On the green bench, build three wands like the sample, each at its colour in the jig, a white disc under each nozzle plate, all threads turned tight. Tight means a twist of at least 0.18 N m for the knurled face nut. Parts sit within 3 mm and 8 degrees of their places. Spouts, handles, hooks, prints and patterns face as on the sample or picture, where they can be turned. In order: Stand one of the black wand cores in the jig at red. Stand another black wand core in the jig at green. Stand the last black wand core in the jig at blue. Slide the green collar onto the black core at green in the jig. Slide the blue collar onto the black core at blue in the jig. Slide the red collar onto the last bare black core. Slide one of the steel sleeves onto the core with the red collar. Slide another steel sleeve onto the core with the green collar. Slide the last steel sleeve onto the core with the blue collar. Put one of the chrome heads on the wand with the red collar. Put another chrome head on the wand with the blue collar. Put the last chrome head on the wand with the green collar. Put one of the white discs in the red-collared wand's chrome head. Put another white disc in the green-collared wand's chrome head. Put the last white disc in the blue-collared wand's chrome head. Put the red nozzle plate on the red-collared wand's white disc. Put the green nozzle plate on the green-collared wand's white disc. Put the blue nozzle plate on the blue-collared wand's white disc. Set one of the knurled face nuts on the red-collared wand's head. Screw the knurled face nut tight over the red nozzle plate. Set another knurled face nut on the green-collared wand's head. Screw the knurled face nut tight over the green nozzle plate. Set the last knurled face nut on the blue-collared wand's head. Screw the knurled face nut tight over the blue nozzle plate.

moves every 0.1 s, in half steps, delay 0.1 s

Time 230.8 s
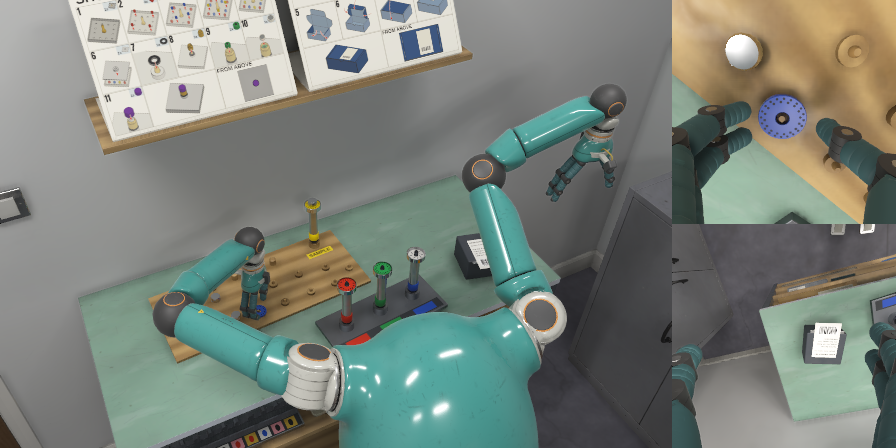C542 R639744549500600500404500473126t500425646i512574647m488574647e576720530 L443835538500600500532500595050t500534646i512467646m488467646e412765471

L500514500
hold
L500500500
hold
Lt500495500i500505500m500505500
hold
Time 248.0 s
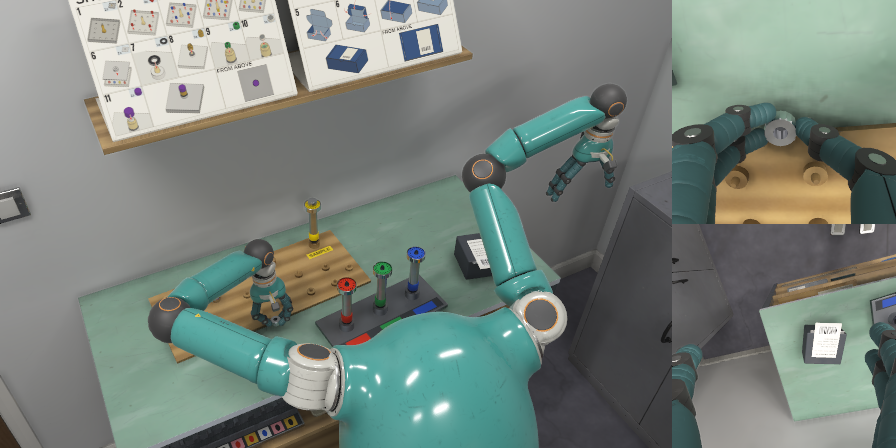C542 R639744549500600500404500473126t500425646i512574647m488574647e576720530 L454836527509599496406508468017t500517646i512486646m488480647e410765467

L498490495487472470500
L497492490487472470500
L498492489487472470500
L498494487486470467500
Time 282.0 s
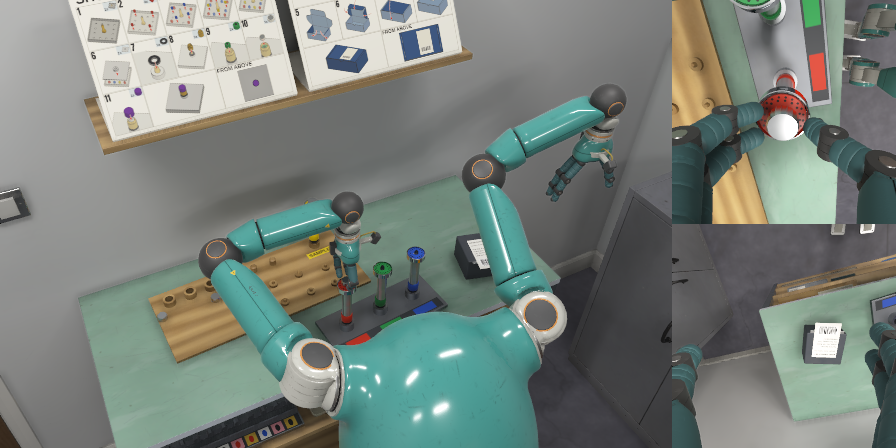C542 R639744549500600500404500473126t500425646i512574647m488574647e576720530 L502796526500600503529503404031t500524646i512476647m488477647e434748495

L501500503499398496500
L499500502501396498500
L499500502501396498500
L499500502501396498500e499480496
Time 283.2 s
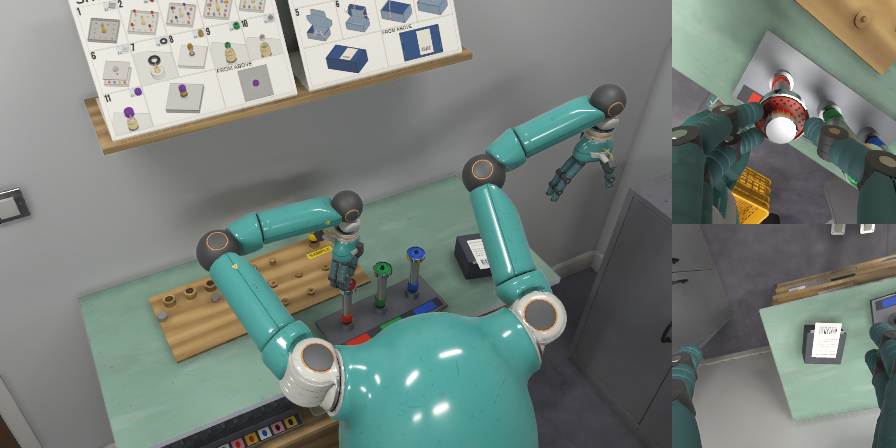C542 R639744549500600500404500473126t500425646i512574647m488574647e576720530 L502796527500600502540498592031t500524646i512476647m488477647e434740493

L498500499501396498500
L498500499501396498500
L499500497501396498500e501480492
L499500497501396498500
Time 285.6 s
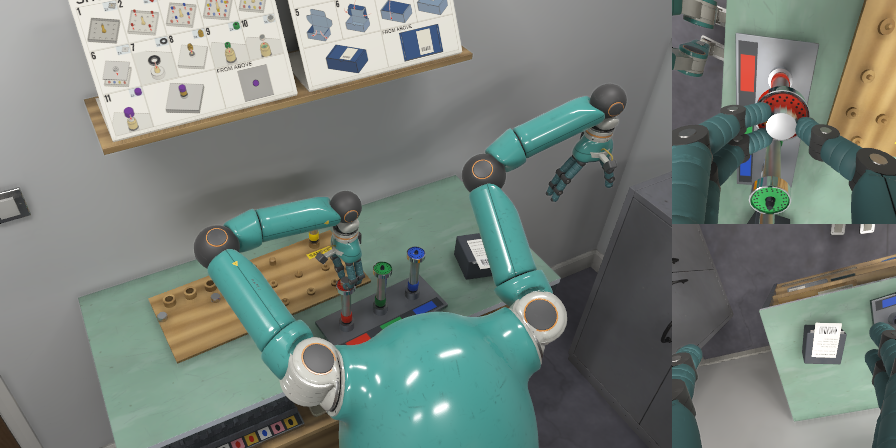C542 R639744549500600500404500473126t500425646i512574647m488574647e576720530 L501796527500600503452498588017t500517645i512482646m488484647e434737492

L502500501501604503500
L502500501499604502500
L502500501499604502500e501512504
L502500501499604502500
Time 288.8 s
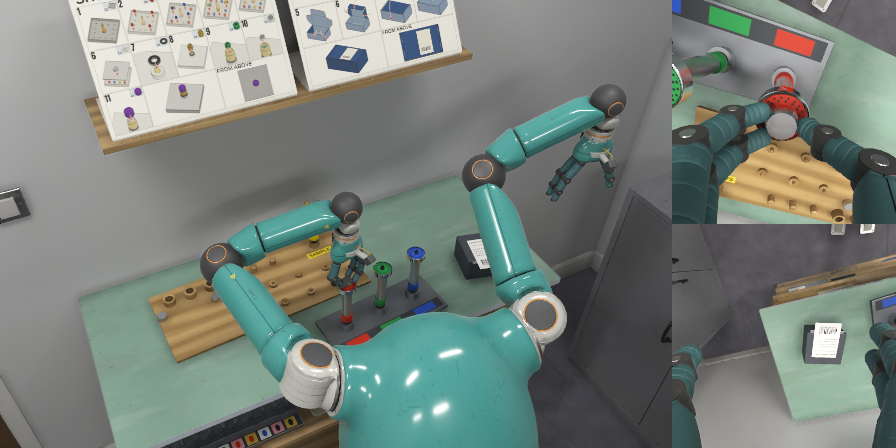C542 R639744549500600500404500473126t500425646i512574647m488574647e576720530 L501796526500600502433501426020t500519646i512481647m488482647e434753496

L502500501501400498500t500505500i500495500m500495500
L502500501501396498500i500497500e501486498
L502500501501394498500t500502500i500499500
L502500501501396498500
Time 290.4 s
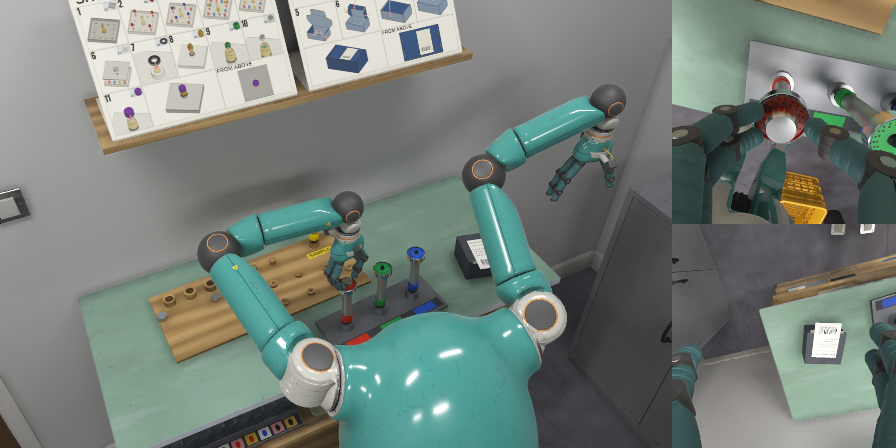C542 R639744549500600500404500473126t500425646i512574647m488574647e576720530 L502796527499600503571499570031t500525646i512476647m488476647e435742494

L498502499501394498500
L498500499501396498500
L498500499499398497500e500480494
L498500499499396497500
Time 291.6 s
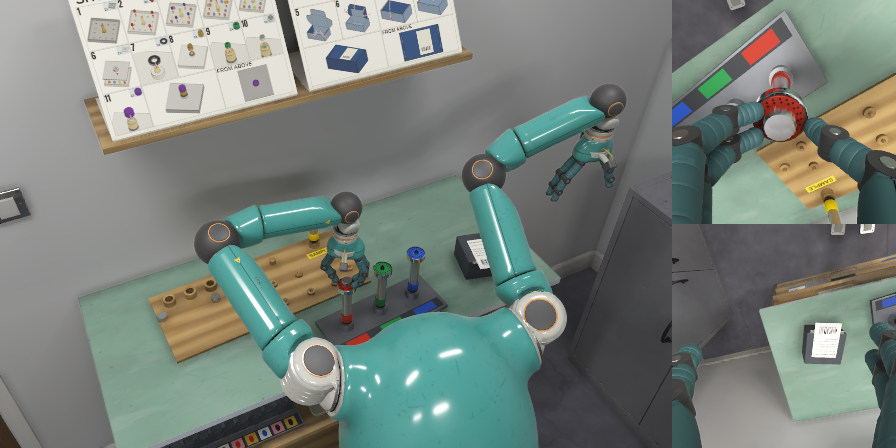C542 R639744549500600500404500473126t500425646i512574647m488574647e576720530 L501796526499600503400499505031t500525646i512476647m488476647e435731490

hold
L500500500500500500500
hold
hold
L500500500500502500500t500496500i500505500m500505500
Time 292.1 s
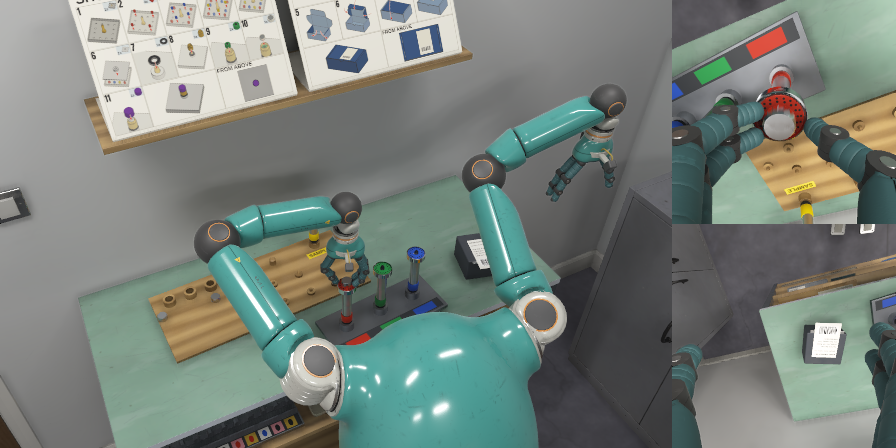C542 R639744549500600500404500473126t500425646i512574647m488574647e576720530 L501796526500600503400500495031t500525646i512476647m488476647e435731490

L500500500500508500500t500495500i500506500m500506500
L500500500500526500500t500495500i500506500m500506500
L500500500500548500500t500495500i500506500m500506500
L499500502499572502500t500495500i500506500m500506500
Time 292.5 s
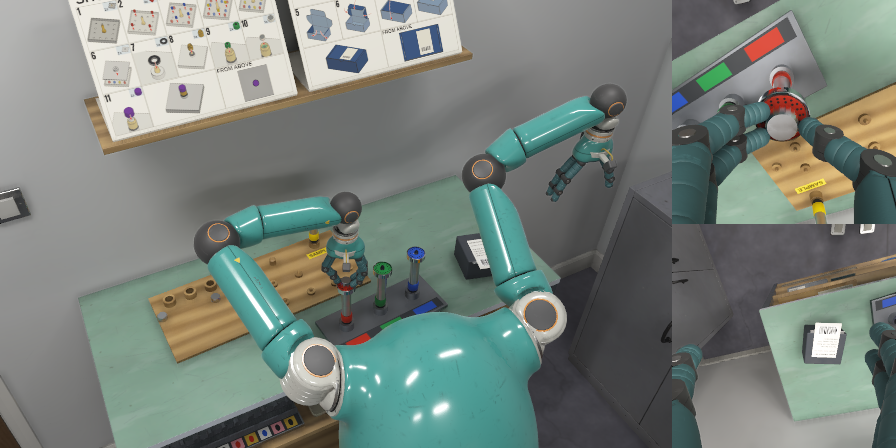C542 R639744549500600500404500473126t500425646i512574647m488574647e576720530 L501796526500600503400500509021t500520646i512481647m488482647e435732490

L499500502499592502500t500497499i500503499m500503499
L501502503499602502500t500492497i500506497m500505497
L501502503499604502500t500488495i500510496m500508496e501510504
L502500501501604503500t500487494i500510496m500509496
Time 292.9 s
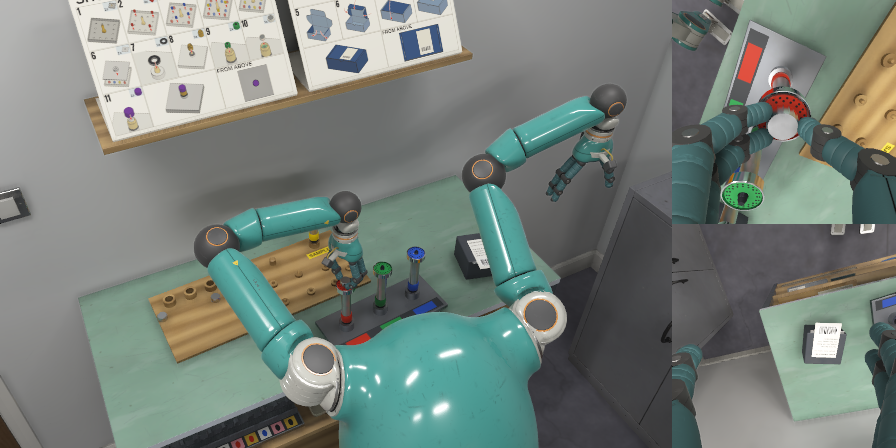C542 R639744549500600500404500473126t500425646i512574647m488574647e576720530 L501796527500600502429498570018t500518646i512483647m488484647e434735491

L502500501501606503500t500487495i500511496m500510497
L502500501499606502500
L502500501499604502500
L502500501501604503500
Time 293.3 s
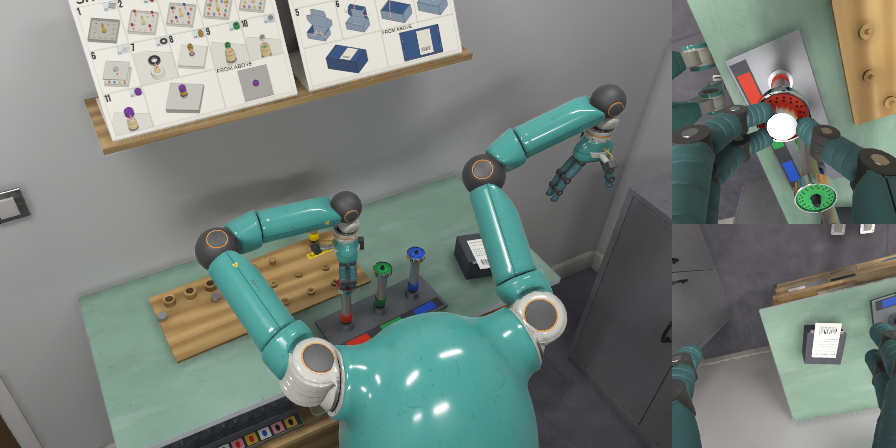C542 R639744549500600500404500473126t500425646i512574647m488574647e576720530 L501796527500600502499498600017t500518645i512483647m488484647e434738492

L502500501501604503500
L503500499501606503500
L503500499499606502500e502510505
L503500499499604502500
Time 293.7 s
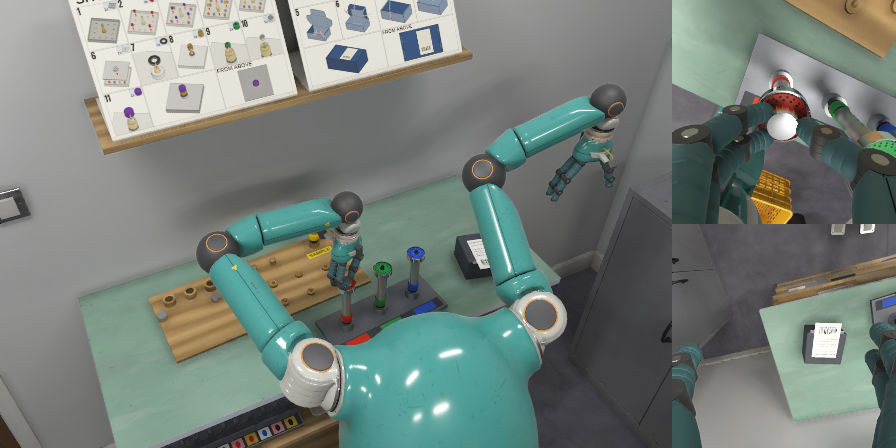C542 R639744549500600500404500473126t500425646i512574647m488574647e576720530 L502796527500600503562498578017t500518645i512483647m488484647e434742493

L500500500501604503500
L501500498501604503500
L501500498501604503500
L501500498499604504500e501508503
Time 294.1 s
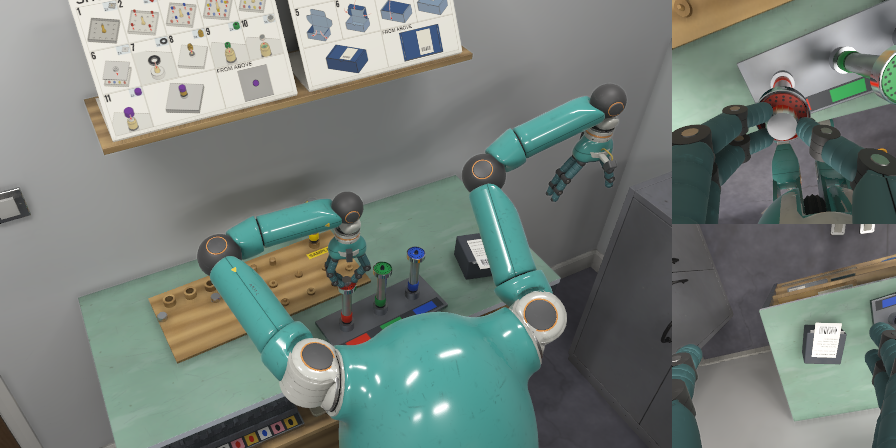C542 R639744549500600500404500473126t500425646i512574647m488574647e576720530 L502796526500600503599500512017t500518645i512483647m488484647e434745494

L501500498499604504500
L501500498499604502500
L499500497499606502500
L498500499501606503500
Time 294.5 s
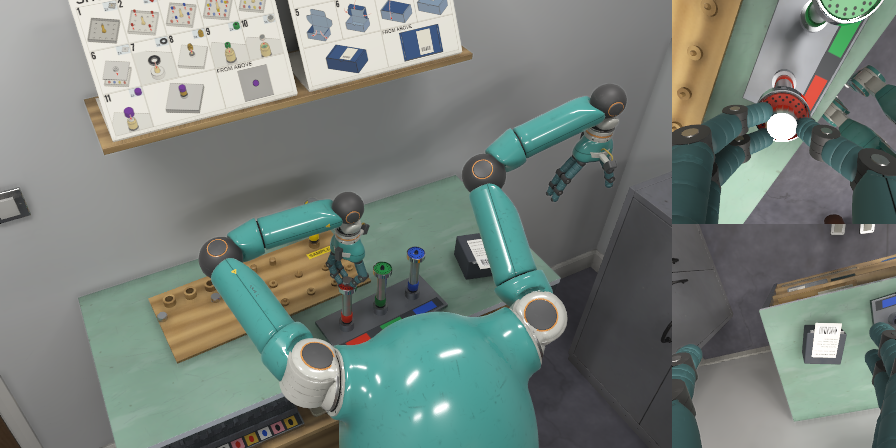C542 R639744549500600500404500473126t500425646i512574647m488574647e576720530 L502796526500600502579502439017t500518645i512483647m488484647e434748495

L500500500501604503500e497508501
L499500497499604502500
L499500497499606502500
L498500499499604502500
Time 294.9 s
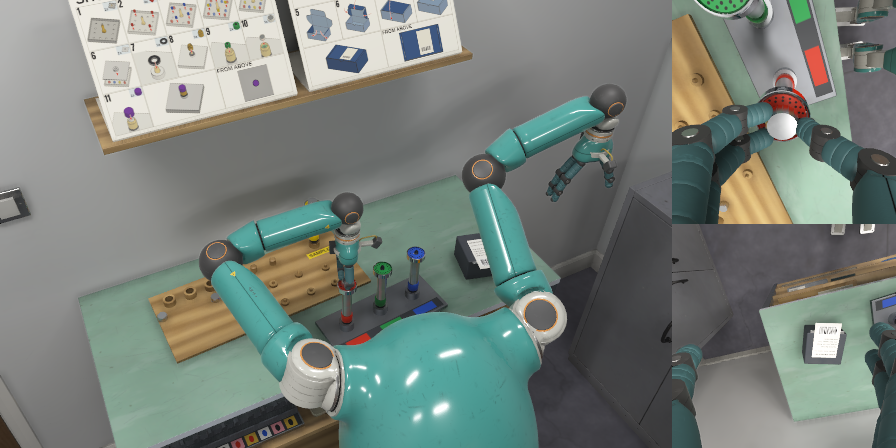C542 R639744549500600500404500473126t500425646i512574647m488574647e576720530 L502796526500600502503502400017t500518645i512483647m488484647e434750495

L499500502501604503500
L499500502501604503500e500506500
L500500500499596502500
L498500499499560502500
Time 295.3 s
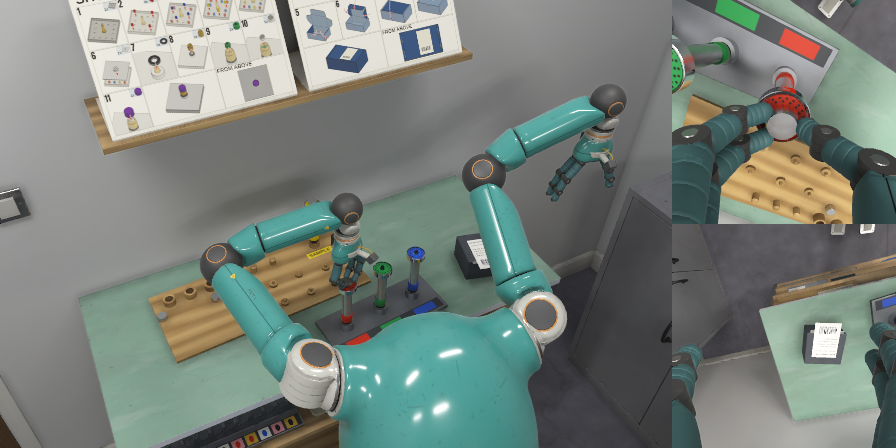C542 R639744549500600500404500473126t500425646i512574647m488574647e576720530 L502796526500600503432502427017t500518645i512483647m488484647e434753496

L498500499500522500500
hold
hold
L500500500500498500500t500491497i500509497m500507498
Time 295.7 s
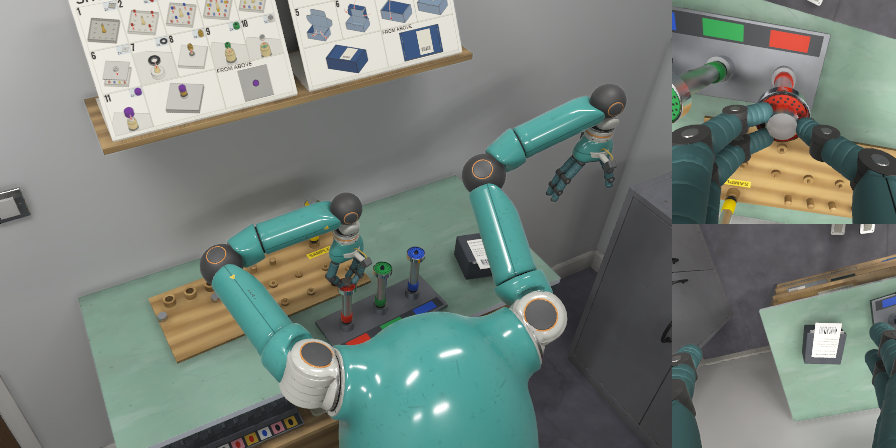C542 R639744549500600500404500473126t500425646i512574647m488574647e576720530 L501796526500600503420501440017t500518645i512483647m488484647e434754496

L500500500500492500500t500497499i500503499m500502499
L502500501500474500500t500501500i500499500m500499500
L502500501501454498500t500502500i500498500m500498500
L503500499501428498500t500503500i500497500m500497500
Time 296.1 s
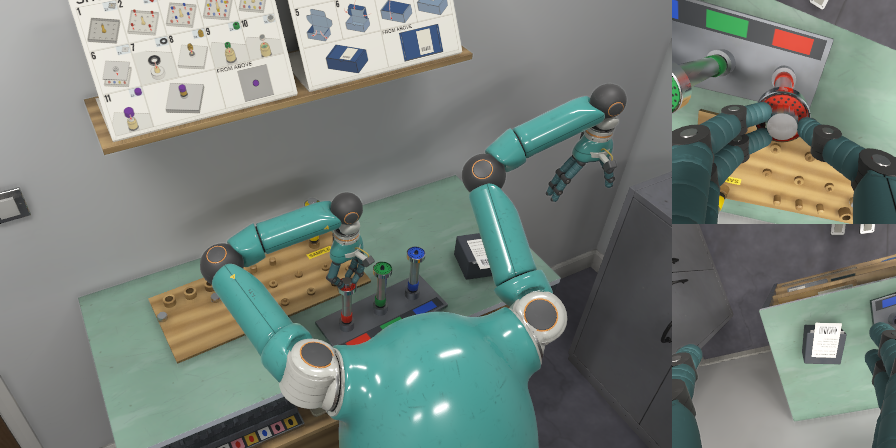C542 R639744549500600500404500473126t500425646i512574647m488574647e576720530 L502796526500600503429502430020t500519645i512482647m488483647e434753496

L501500498501406498500t500504500i500496500m500496500
L502500501501398498500t500505500i500495500m500494500
L502500501499396497500t500503500m500496500e499482497
L502500501499396497500
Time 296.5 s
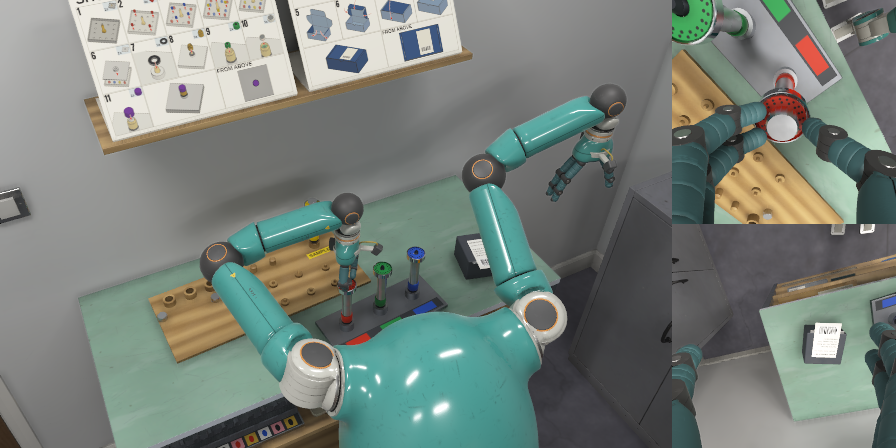C542 R639744549500600500404500473126t500425646i512574647m488574647e576720530 L502796526500600503480503402028t500523645i512478647m488479647e434752496

L502498501501396498500
L502498501501396498500
L499500502501396498500
L499500502501396498500
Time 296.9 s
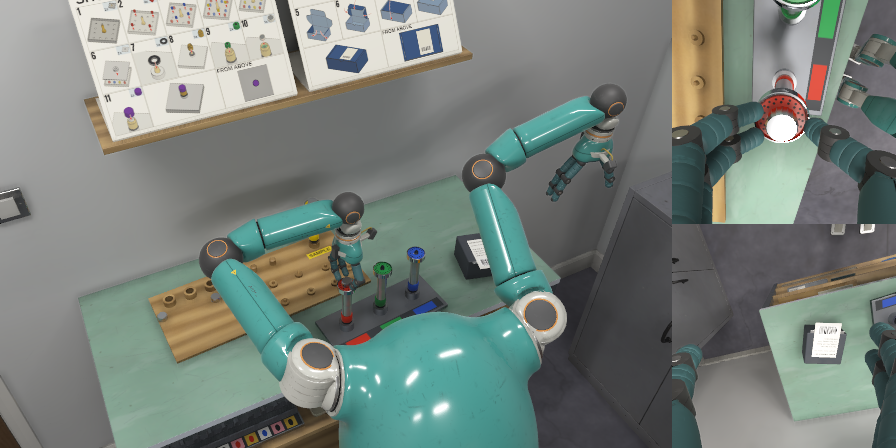C542 R639744549500600500404500473126t500425646i512574647m488574647e576720530 L502796526500600502563502423031t500524645i512476647m488477647e434749495

L501500503501396498500
L501500503501394498500e499482496
L499500502501396498500
L499500502501396498500
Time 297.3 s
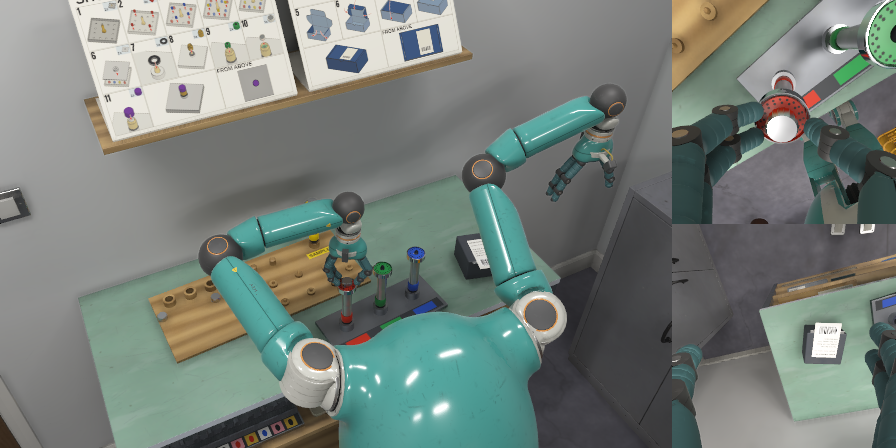C542 R639744549500600500404500473126t500425646i512574647m488574647e576720530 L502796526499600502598501480031t500524645i512476647m488477647e435746495

L497500501501396498500
L497500501501396496500
L499500502501398496500e498482493
L499500502499396497500
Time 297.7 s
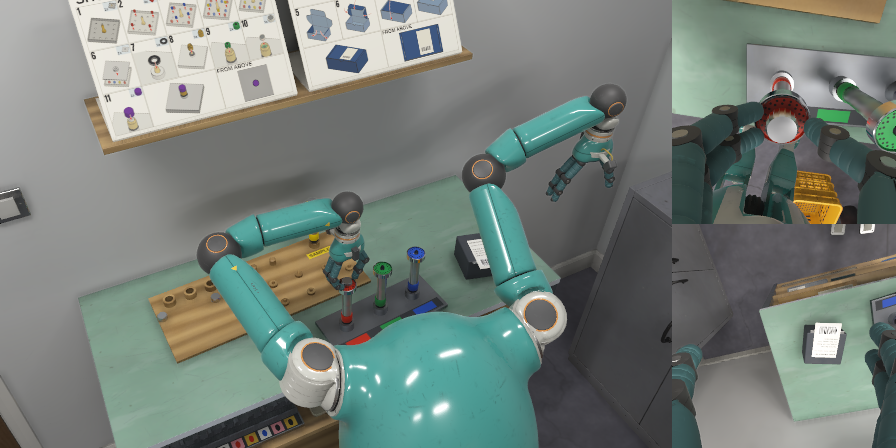C542 R639744549500600500404500473126t500425646i512574647m488574647e576720530 L502796527500600503578498562031t500524645i512476647m488477647e434744494

L497498501499396497500
L498502499501396498500
L498500499501396498500
L498500499501396498500
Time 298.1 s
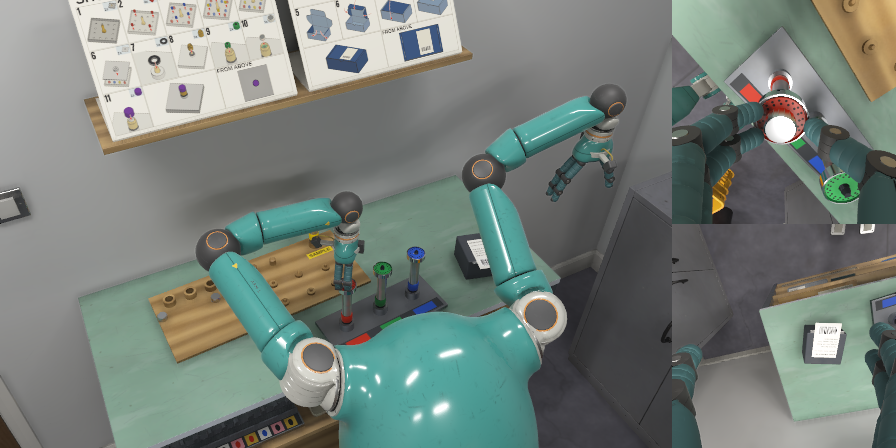C542 R639744549500600500404500473126t500425646i512574647m488574647e576720530 L502796527500600503512497599031t500524645i512476647m488477647e434740493

L498500499499394497500e500482494
L498500499499396497500
L498498499501396498500
L499500497501396498500
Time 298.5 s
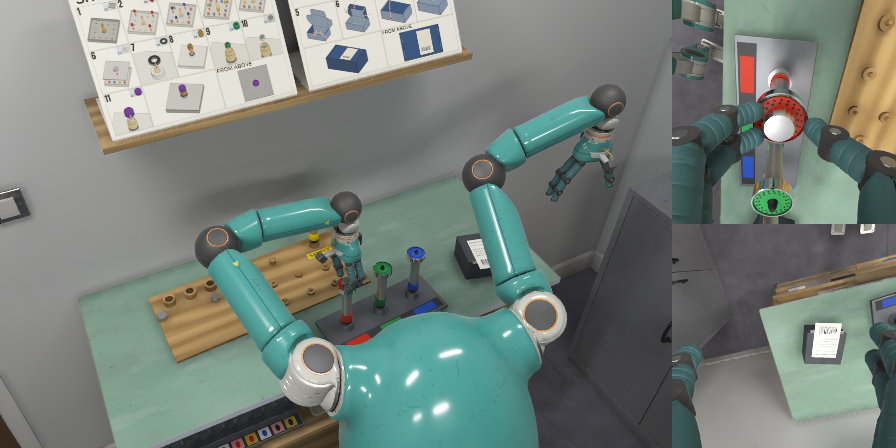C542 R639744549500600500404500473126t500425646i512574647m488574647e576720530 L501796527500600502438498579031t500524645i512476647m488477647e434737492

L499500497501396498500e503478492
L499500497501396498500
L501498498501404498500
L501500498499440497500
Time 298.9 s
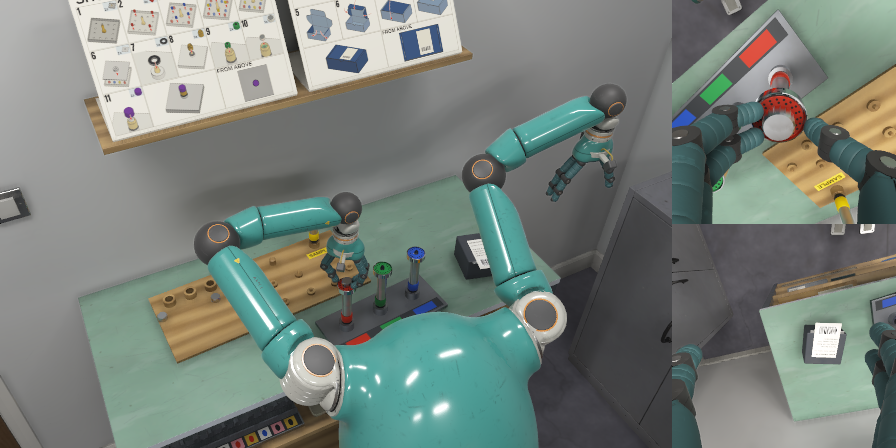C542 R639744549500600500404500473126t500425646i512574647m488574647e576720530 L501796526499600503401499513031t500524645i512476647m488477647e435733490

hold
hold
L500500500500500500500
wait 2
L500500500500502500500t500496500i500505499m500505499
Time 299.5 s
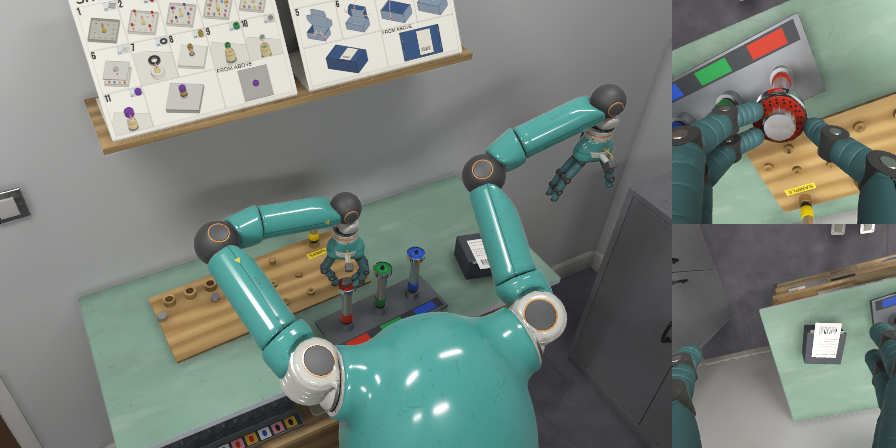C542 R639744549500600500404500473126t500425646i512574647m488574647e576720530 L501796526500600502400500495031t500524645i512476647m488477647e435732490

L500500500500508500500t500495500i500506499m500506499
L499500502500526500500t500495500i500506500m500506500
L499500502501548503500t500495500i500505500m500505500
L501500503501572503500t500495500i500505500m500505500
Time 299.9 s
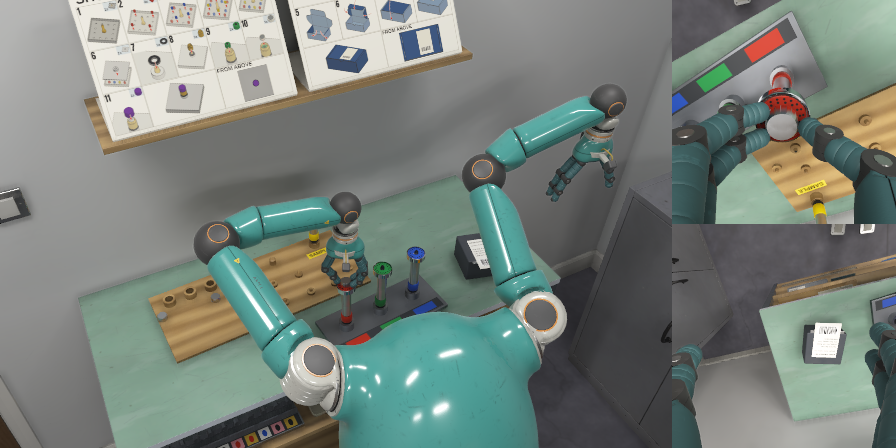C542 R639744549500600500404500473126t500425646i512574647m488574647e576720530 L501796526500600502400500509021t500520645i512481647m488482647e435732490

L502502501499594502500t500498499i500502499m500502499
L499502502499602502500t500493497i500506498m500504498
L499500502499602502500t500489495i500509496m500507497e499512504
L501500503499604502500
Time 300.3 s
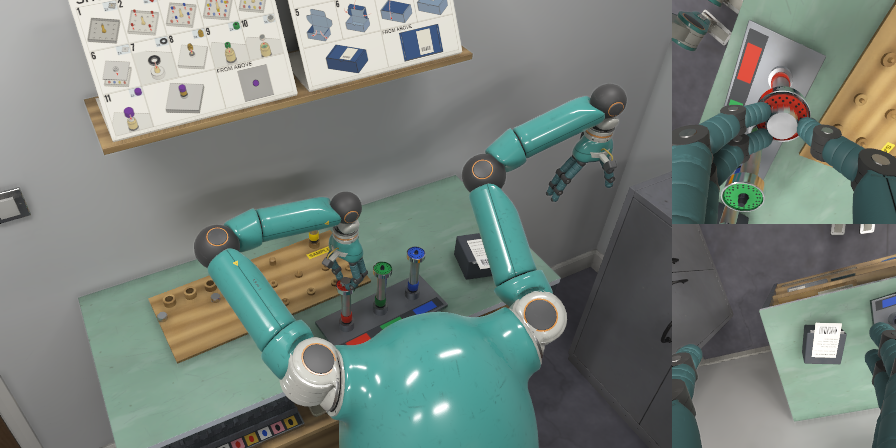C542 R639744549500600500404500473126t500425646i512574647m488574647e576720530 L501796527500600503429498570018t500518645i512482647m488484646e434736491

L502500501501606503500i500509497m500507498
L502500501501604503500
L502500501499604502500
L502500501499604502500e502510505
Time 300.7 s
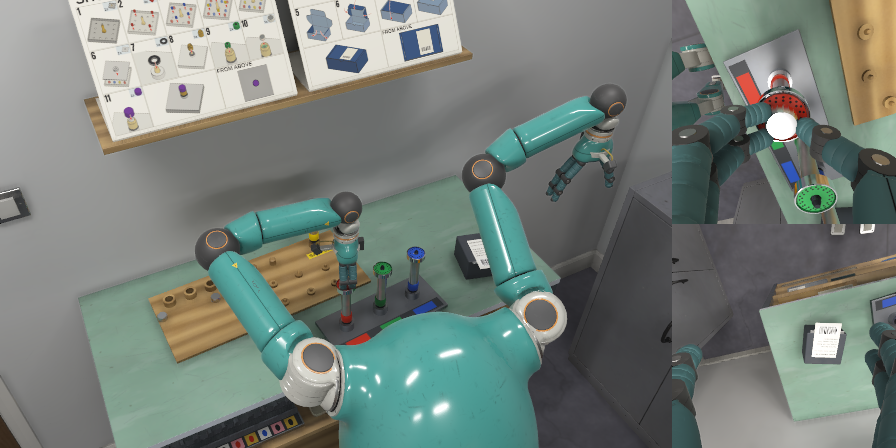C542 R639744549500600500404500473126t500425646i512574647m488574647e576720530 L501796527500600503489497599017t500517645i512482646m488484646e434739492

L502500501501604503500
L503500499501604503500
L503500499499604502500
L503500499499604502500
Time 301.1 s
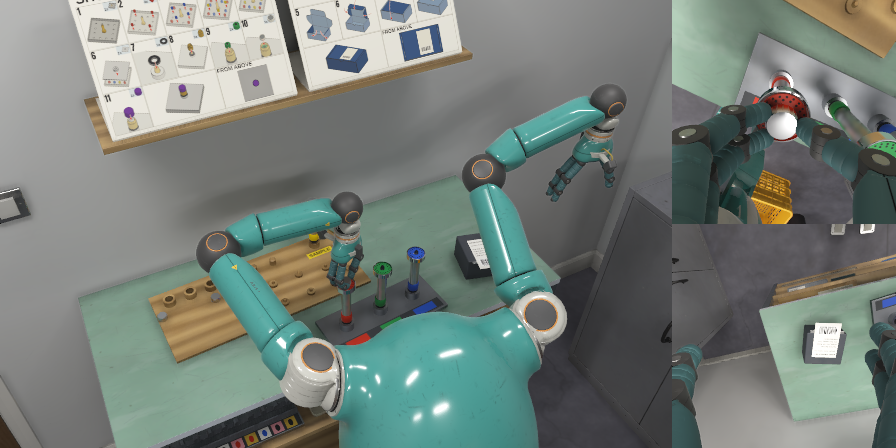C542 R639744549500600500404500473126t500425646i512574647m488574647e576720530 L502796527500600503569498572017t500517645i512482646m488485646e434742493

L502500501501606503500
L501500498501606503500t500492498i500508498m500505499e501508503
L501500498499606502500
L501500498499604502500m500505498
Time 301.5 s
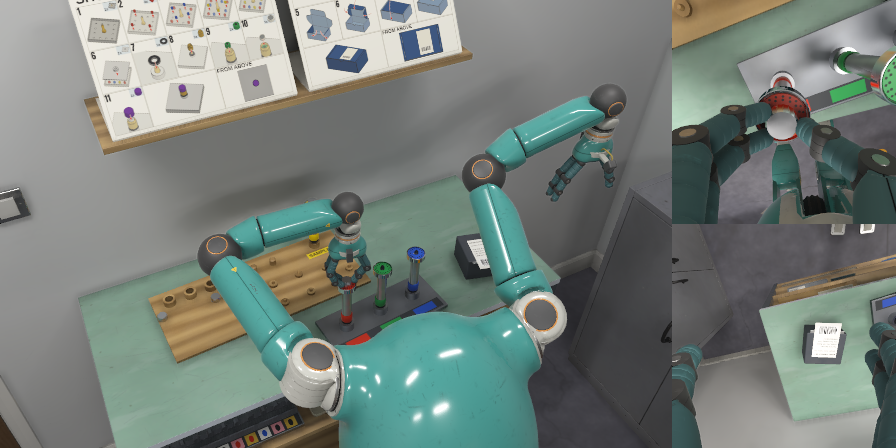C542 R639744549500600500404500473126t500425646i512574647m488574647e576720530 L502796527500600503599500512017t500517645i512482646m488484646e434745494

L501502498499604502500i500508497
L501502498501604503500
L499500497501604503500e499508502
L499500497499604502500
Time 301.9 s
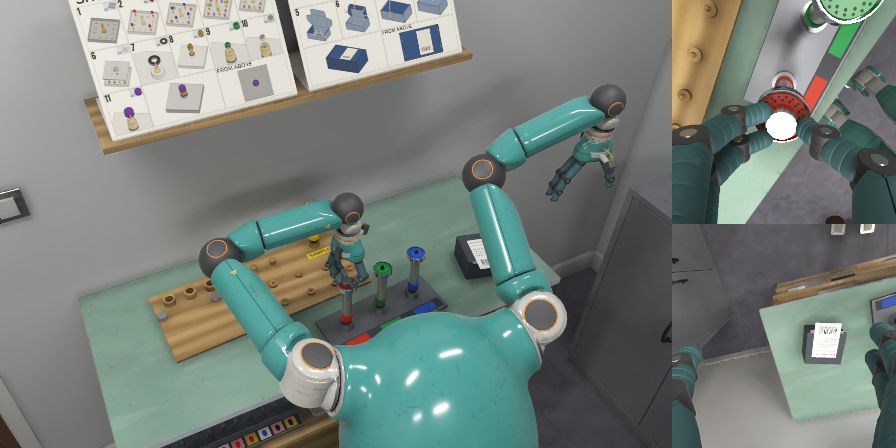C542 R639744549500600500404500473126t500425646i512574647m488574647e576720530 L502797526500600503573502431017t500517645i512482647m488484646e434748495

L498500499499606502500
L498500499501604503500
L498502499501604503500
L500502500499606502500e502506501
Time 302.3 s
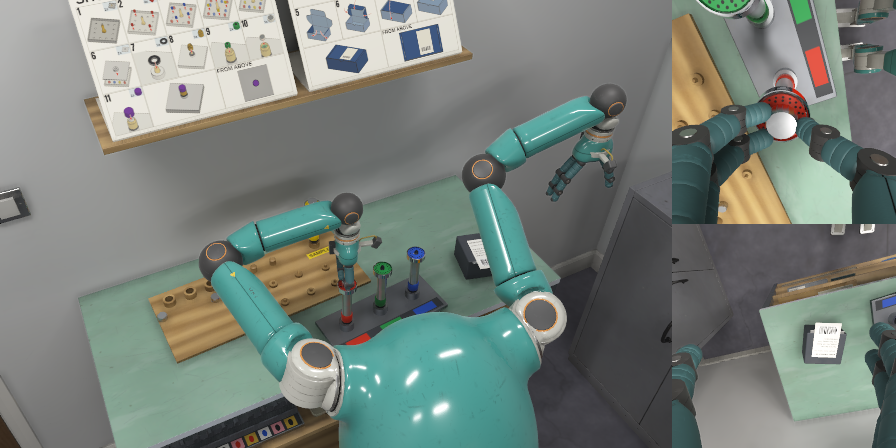C542 R639744549500600500404500473126t500425646i512574647m488574647e576720530 L502797526500600503503503400017t500517645i512482647m488484646e434751495

L500500500499604502500
L498500499501604503500t500492497i500509497
L497502501501596503500
L499500502499562502500t500491496m500506498
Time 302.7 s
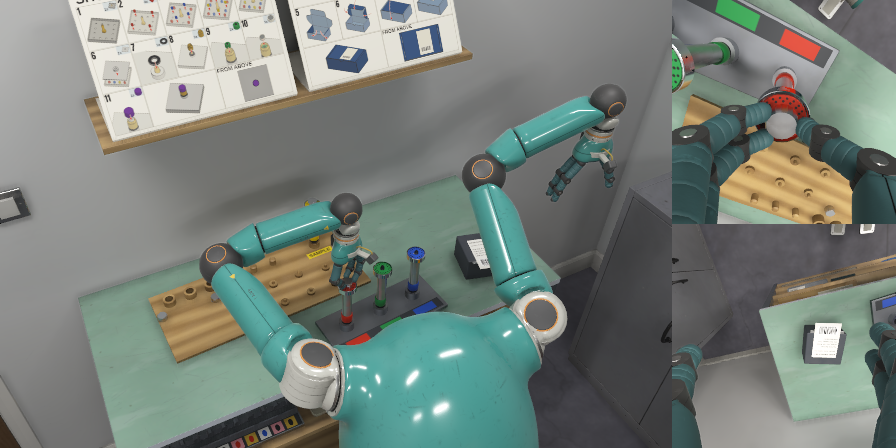C542 R639744549500600499404500473126t500425646i512574647m488574647e576720530 L501797526500600503432502427017t500517645i512482646m488484646e434753496

L500500500t500490496i500510497m500507498
L501502498500504500500t500488495i500511496m500508497
L500500500500500500500
hold
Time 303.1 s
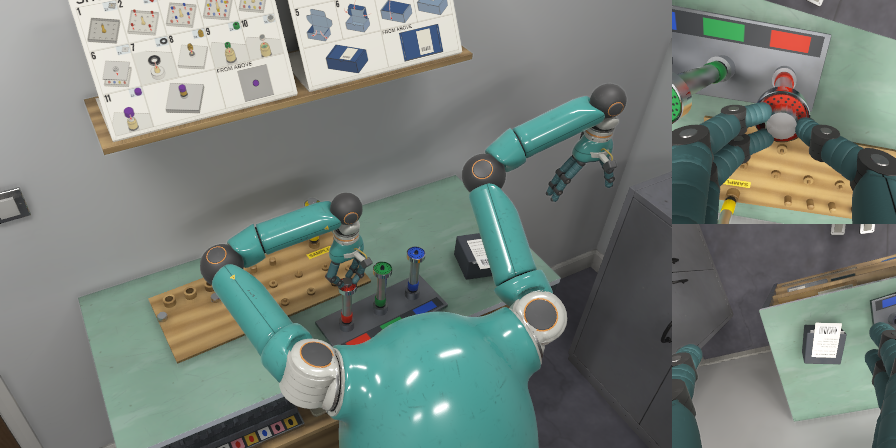C542 R639744549500600500404500473126t500425646i512574647m488574647e576720530 L502797526500600503420502440016t500517645i512483646m488485646e434754496

Lt500489496
hold
L500500500500500500500
Lt500493498i500507498m500504499
L500500500500498500500t500499500i500501500m500501500
L500500500500488500500t500501500i500499500m500499500
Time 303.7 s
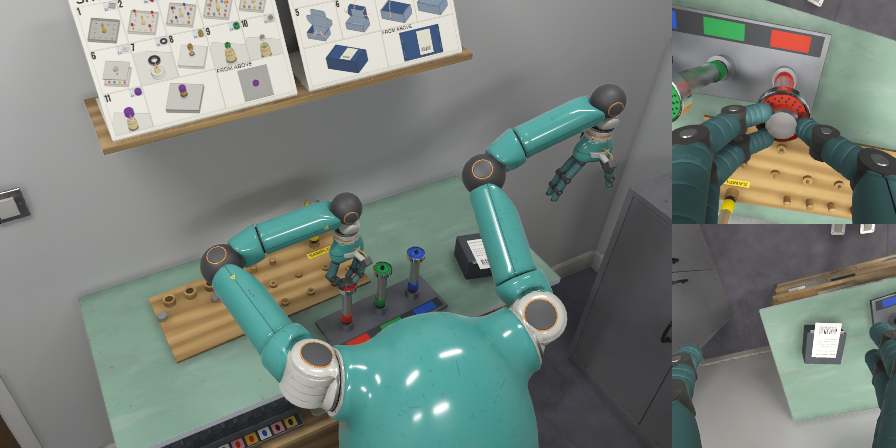C542 R639744549500600500404500473126t500425646i512574647m488574647e576720530 L501797526500600502421501439017t500518645i512482646m488484646e434754496

L500500500500468500500t500502500i500497500m500497500
L502500501501448498500t500503500i500496500m500496500
L503500499501428498500t500504500i500495500m500495500
L503500499501416498500t500504500i500497500m500495500
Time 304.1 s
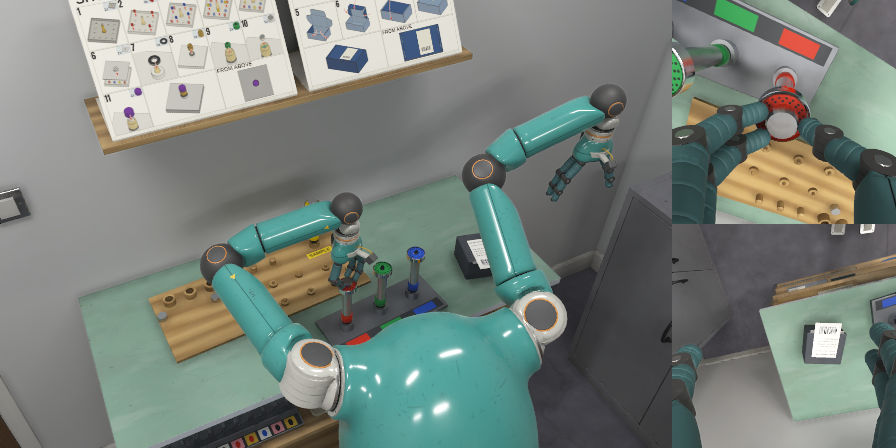C542 R639744549500600500404500473126t500425646i512574647m488574647e576720530 L502797526500600503442502419024t500521646i512479647m488481646e434753496

L502500501499410497500
L502500501499408497500
L500502500501408498500t500501500e501484498
L500502500501408498500
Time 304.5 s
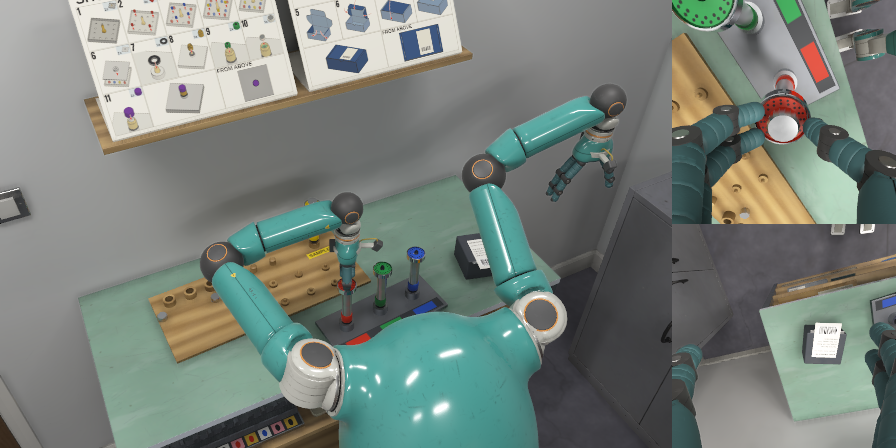C542 R639744549500600500404500473126t500425646i512574647m488574647e576720530 L502797526500600502505502400030t500524646i512477647m488477646e434752496

L501500503501408498500
L501498503499410497500
L502500501499408497500
L500500500500422500500
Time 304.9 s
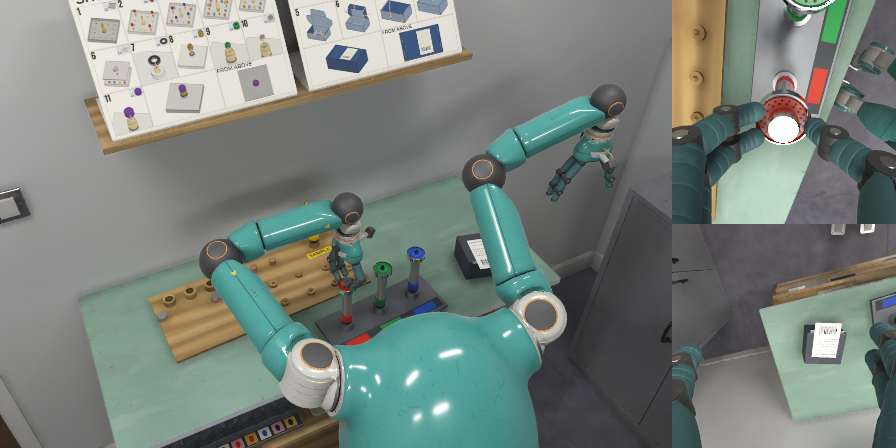C542 R639744549500600500404500473126t500425646i512574647m488574647e576720530 L502797526500600502561502421031t500524646i512477647m488477646e434749495

L500500500500458500500
hold
hold
Lt500497500i500503500m500502500
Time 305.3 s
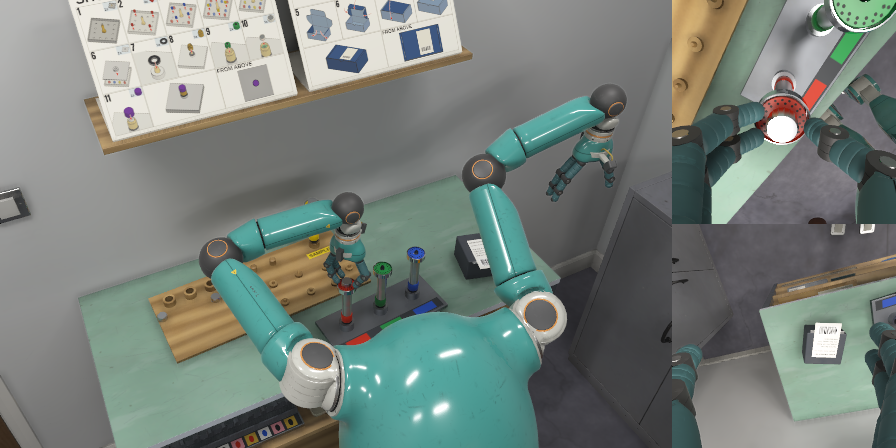C542 R639744549500600500404500473126t500425646i512574647m488574647e576720530 L502797526500600502585501447031t500524646i512477647m488477646e434748495

L499500502t500495500i500505500m500504500
L499500502500502500500t500495500i500505500m500504500
Lt500495500i500505500m500504500
Lt500495500i500505500m500504500
Lt500500499i500505500m500499500
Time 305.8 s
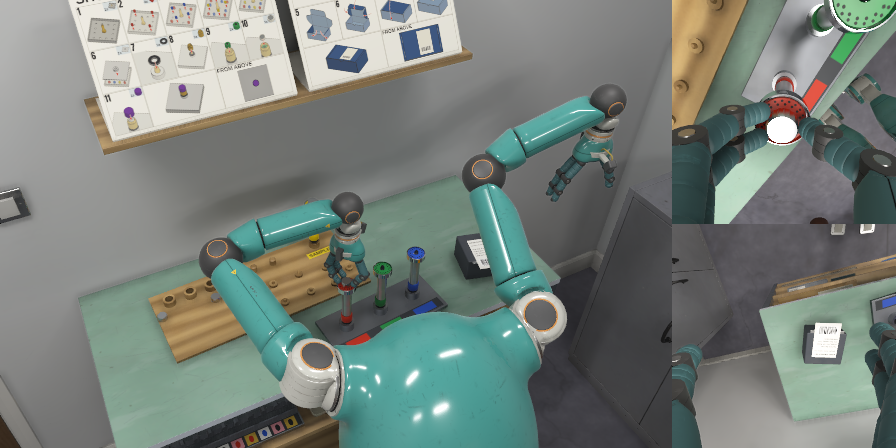C542 R639744549500600500404500473126t500425646i512574647m488574647e576720530 L502797526500600502584501446021t500520646i512482647m488480646e434749495

Lt500501500i500502500m500499500
Lt500486495i500509497m500510497
Lt500476490i500515493m500518494
Lt500478490m500516494
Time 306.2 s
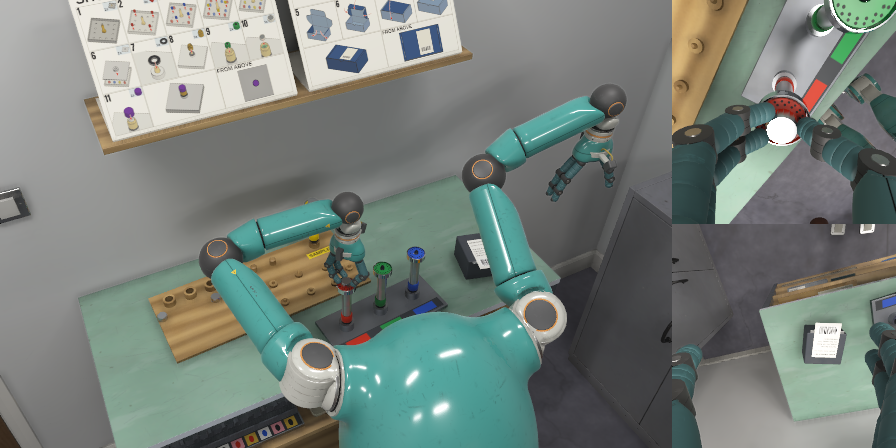C542 R639744549500600500404500473126t500425646i512574647m488574647e576720530 L502797527500600502584501446017t500517645i512485647m488481646e434749495

Lt500477489i500517493m500519493
Lt500478489i500516493
L500500500500502500500
L500500500500518500500
L501500498500534500500t500477489i500517493m500520492
